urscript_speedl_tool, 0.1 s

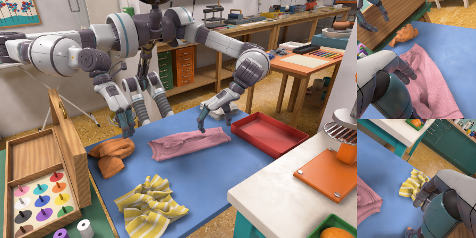R -215 428 665, -1 100 1, 56 1 -83, 50, tips 21 23 153, 29 93 155, 6 94 154. L 135 511 793, 0 100 0, 97 0 25, 102, tips 22 3 154, 29 -120 155, 6 -120 155. Base. Camera 585, -2 51 86, 100 5 0

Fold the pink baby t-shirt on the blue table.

speedl(in_tool([0.000, 0.000, 0.000, 0.00, 0.00, 0.00]), a=5) # right
rq_move(148) # right
set_thumb([0.000, 0.000, 0.000]) # right
set_index([0.000, 0.000, 0.000]) # right
set_middle([0.000, 0.000, 0.000]) # right
speedl(in_tool([-0.002, 0.010, 0.020, 0.00, 0.00, 0.00]), a=5) # left
rq_move(59) # left
set_thumb([0.000, 0.000, 0.000]) # left
set_index([0.000, 0.000, 0.000]) # left
set_middle([0.000, 0.031, 0.000]) # left
set_base([0.000, 0.000, 0.00])
